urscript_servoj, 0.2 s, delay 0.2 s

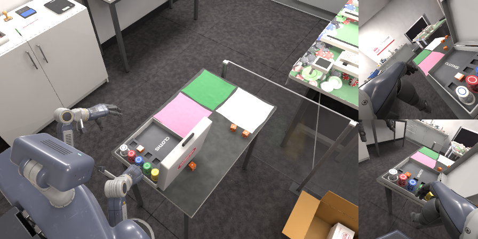R joints 51 -19 -109 119 -35 -85 43, 282 107 119, -3 29 -96, 99 11 0, 45, tips 14 17 124, 24 77 126, 6 77 125, -10 40 66, -21 39 60. L joints 76 20 -27 119 58 -94 -35, 406 360 203, 33 -9 -94, -91 24 -34, 96, tips 15 12 123, 21 -106 124, 4 -106 125, -13 -107 122, -28 -104 102. Torso joints 596. Base. Camera 37 -444 1284, 44 41 -80, 66 -75 -2
servoj([0.8831, -0.3389, -1.9008, 2.0782, -0.6032, -1.4792, 0.7495]) # right
rq_move(134) # right
set_thumb([0.014, 0.017, 0.124]) # right
set_index([0.024, 0.077, 0.126]) # right
set_middle([0.006, 0.077, 0.125]) # right
set_ring([-0.010, 0.040, 0.066]) # right
set_little([-0.021, 0.039, 0.060]) # right
servoj([1.3331, 0.3476, -0.4656, 2.0797, 1.0057, -1.6461, -0.6163]) # left
rq_move(0) # left
set_thumb([0.015, 0.012, 0.123]) # left
set_index([0.021, -0.106, 0.124]) # left
set_middle([0.004, -0.106, 0.125]) # left
set_ring([-0.013, -0.107, 0.122]) # left
set_little([-0.028, -0.104, 0.102]) # left
set_torso([0.596])
set_base([0.000, 0.000, 0.0000])

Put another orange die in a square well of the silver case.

servoj([0.5850, 0.0213, -1.7264, 2.2080, -0.3733, -1.6082, 0.9786]) # right
set_thumb([0.015, 0.016, 0.124]) # right
servoj([1.3320, 0.3460, -0.4669, 2.0775, 1.0030, -1.6435, -0.6187]) # left
set_base([0.000, 0.000, 0.0002])
